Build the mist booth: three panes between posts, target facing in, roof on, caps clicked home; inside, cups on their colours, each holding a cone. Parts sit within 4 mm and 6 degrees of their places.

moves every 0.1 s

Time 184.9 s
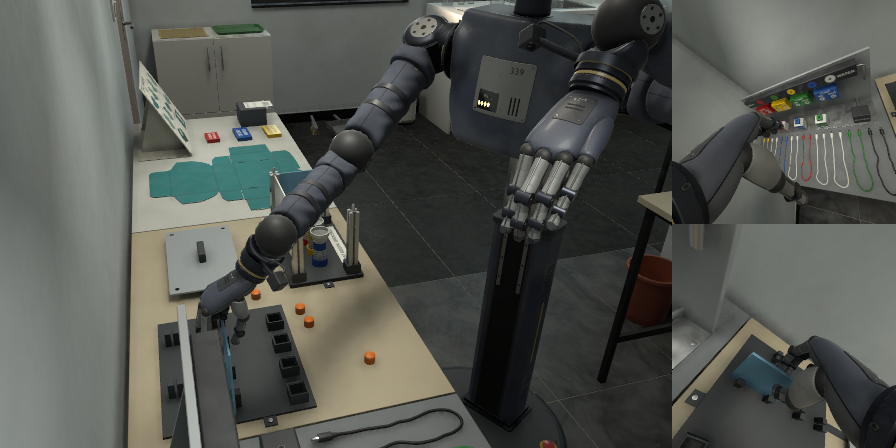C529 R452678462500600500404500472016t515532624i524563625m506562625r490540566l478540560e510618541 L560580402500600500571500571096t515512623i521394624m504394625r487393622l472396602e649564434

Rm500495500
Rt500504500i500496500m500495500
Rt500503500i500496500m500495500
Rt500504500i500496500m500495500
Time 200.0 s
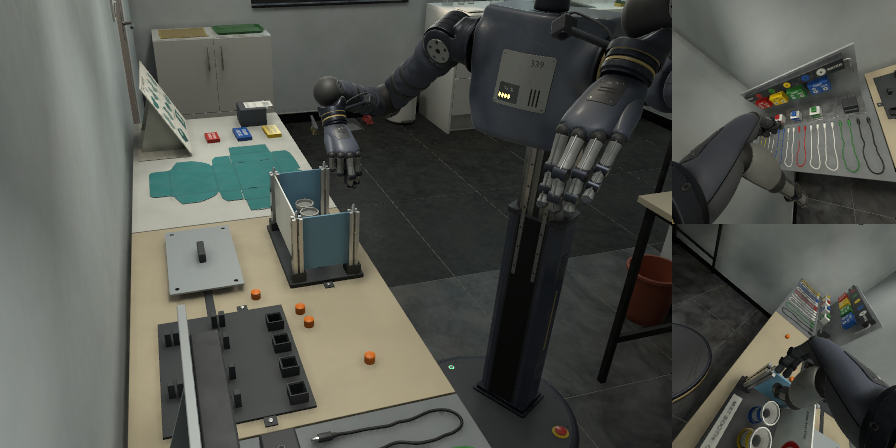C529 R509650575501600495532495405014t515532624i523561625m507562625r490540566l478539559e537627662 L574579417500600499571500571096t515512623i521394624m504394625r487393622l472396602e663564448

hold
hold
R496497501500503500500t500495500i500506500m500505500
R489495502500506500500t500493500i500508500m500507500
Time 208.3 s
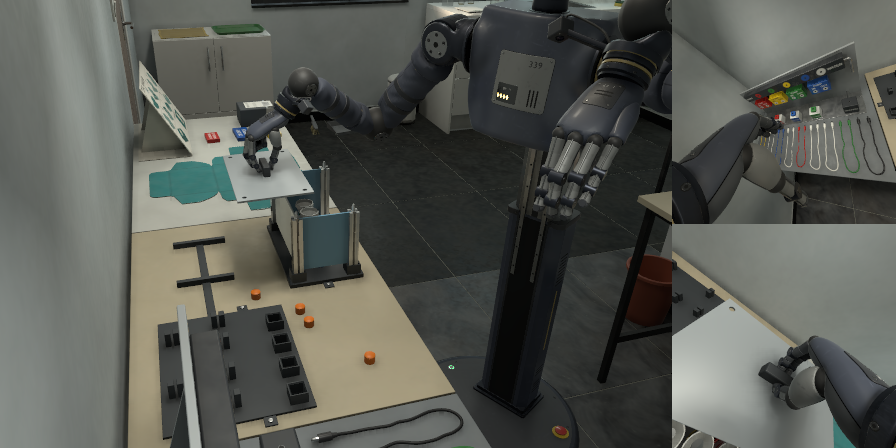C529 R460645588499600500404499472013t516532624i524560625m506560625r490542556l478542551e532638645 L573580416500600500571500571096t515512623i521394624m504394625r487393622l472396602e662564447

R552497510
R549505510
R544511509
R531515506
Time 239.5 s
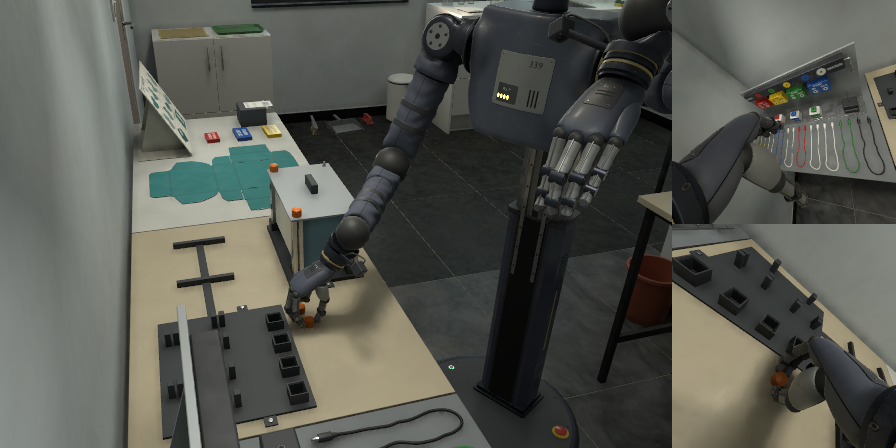C529 R487706514500600500404500472020t516528624i524563626m506563625r490541566l478539560e537649598 L573580416500600500571500571096t515512623i521394624m504394625r487393622l472396602e662564447

Rt499503500i500495500m500495500
Rt500499500i500494500m500495500
Rt500502499i500498499m500499499
Rt501509498i499497498m500498498r500500499l501500498
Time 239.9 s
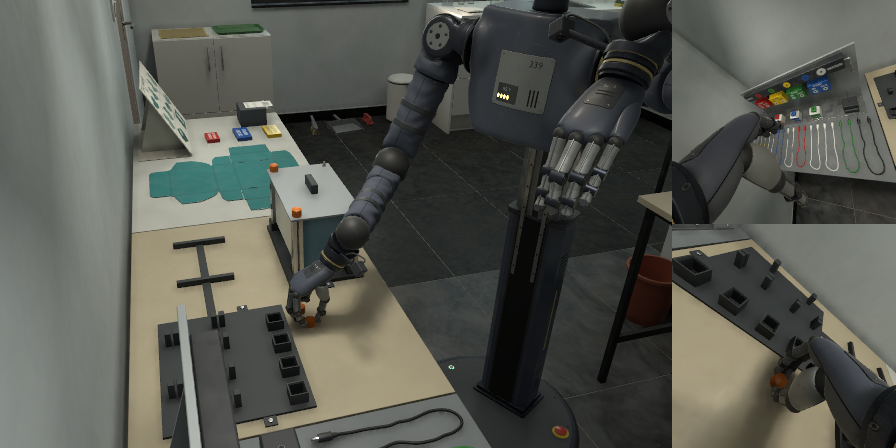C529 R487706514500600500404500472018t515527624i524559626m506560625r490541566l478539560e537649598 L573580416500600500571500571096t515512623i521394624m504394625r487393622l472396602e662564447

Rt502516496i499497498m500497498r500500497
Rt502516496i499495498m500495498l501501497
Ri499493498m500494498r500500497
Rt501513497i498492498r500500497l501501497
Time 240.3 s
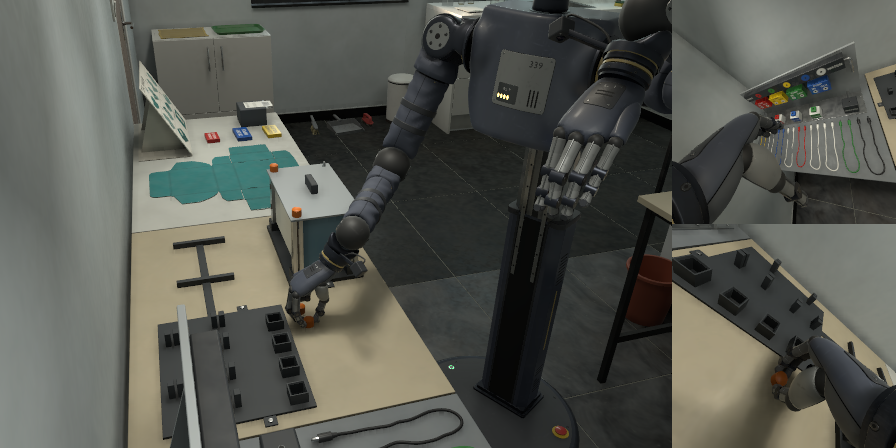C529 R487706514500600500404500472015t515531624i524561625m507560625r490541562l479540557e537649598 L573580416500600500571500571096t515512623i521394624m504394625r487393622l472396602e662564447

hold
Rr500500497l500500498
Rl500500498
R500498500r500501497l500500498
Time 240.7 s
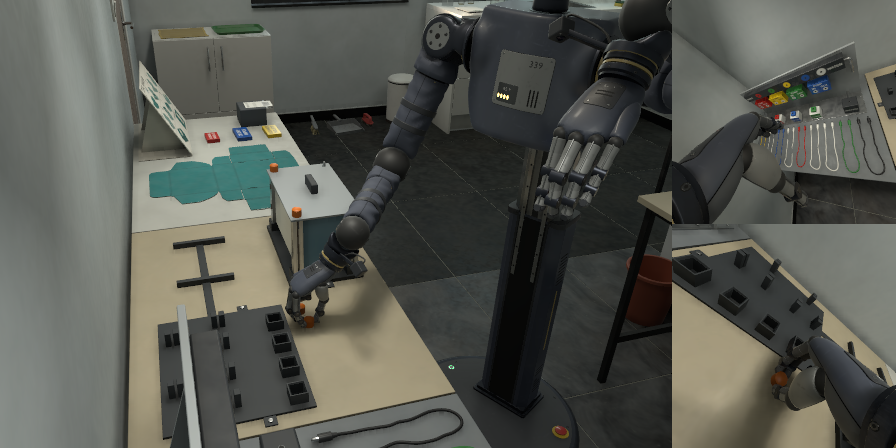C529 R487706514500600500404500472015t515530624i523561626m507560625r490540559l479540554e537649598 L573580416500600500571500571096t515512623i521394624m504394625r487393622l472396602e662564447

R500492500
R500483500t501513496r500501498l500501498
R500471500
R500459501
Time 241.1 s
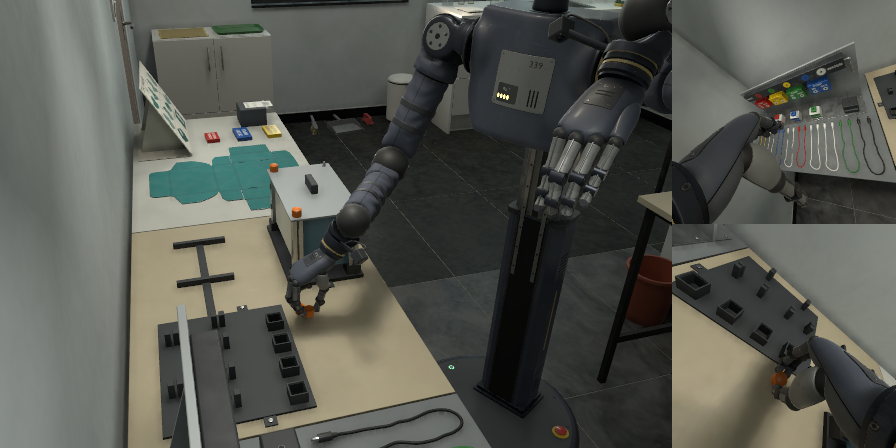C529 R487696514500600499404500472015t515530624i523561626m507560625r490541557l478541552e536649599 L573580416500600500571500571096t515512623i521394624m504394625r487393622l472396602e662564447

R500452504r500501499l500501499
R500450508501498500500e487495506
R501452516501497500500e486494513
R502455523500495500500e487495519
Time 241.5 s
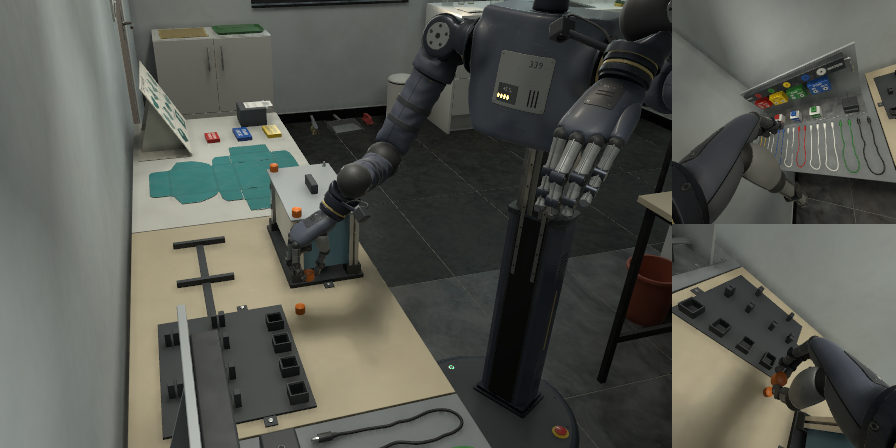C529 R487675519500600500405500469015t515530624i523561626m507560625r490542556l478542551e532647602 L573580416500600500571500571096t515512623i521394624m504394625r487393622l472396602e662564447

R502459531500494500500e489495526
R502463537501493500500
R502468541501492500500
R503472544500491499500
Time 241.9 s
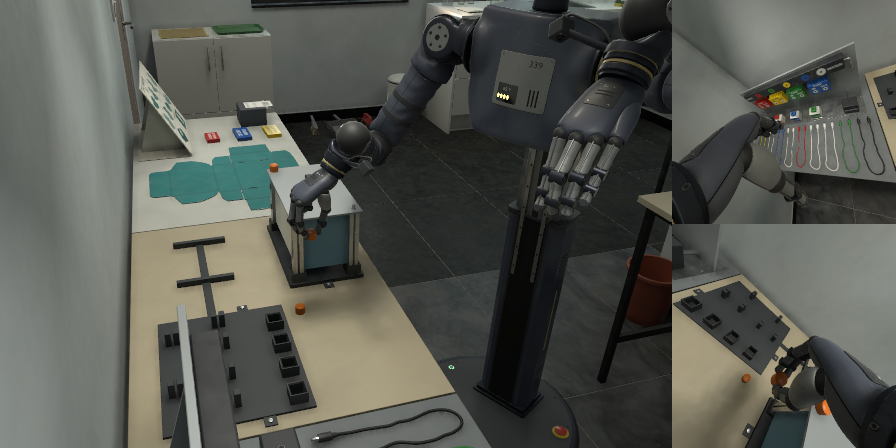C529 R488659536499600500409499459015t515530624i523561626m507560625r490542556l478542551e527645616 L573580416500600500571500571096t515512623i521394624m504394625r487393622l472396602e662564447

R503476546500491499500
R502479548500491500500
R502482550500491500500
R503484550501490499500
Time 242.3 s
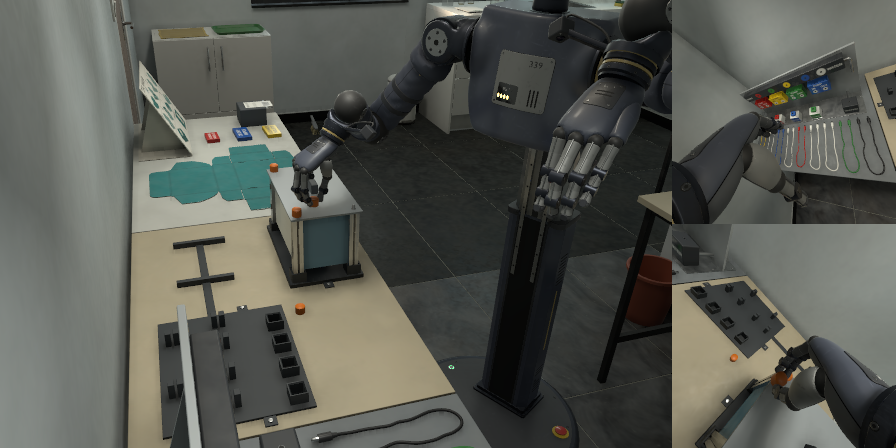C529 R489650557500600500416499446015t515530624i523561626m507560625r490542556l478542551e527638638 L573580416500600500571500571096t515512623i521394624m504394625r487393622l472396602e662564447

R504487550501490499500
R504488550500490500500
R503490551500490500500
R503492552500490500500
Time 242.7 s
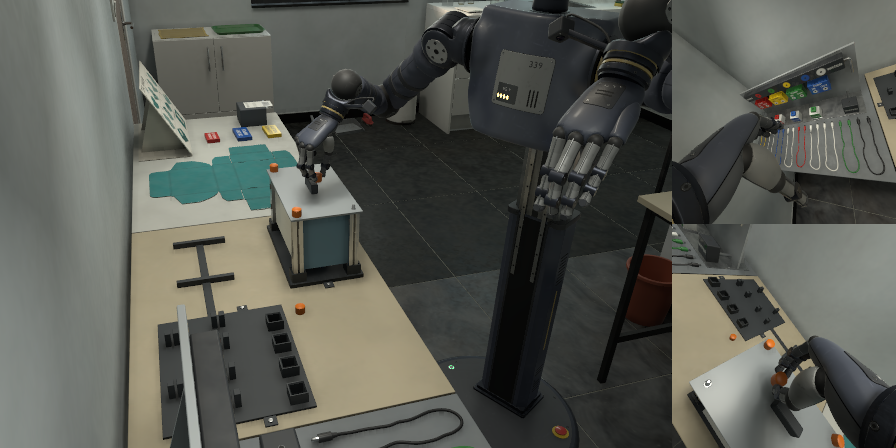C529 R491646579500600500425500433015t515530624i523561626m507560625r490542556l478542551e537627662 L573580416500600500571500571096t515512623i521394624m504394625r487393622l472396602e662564447

R503494552500491500500
R503496552501491500500e548491523
R503499553501490500500e546492517
R503501553500490500500e542491513
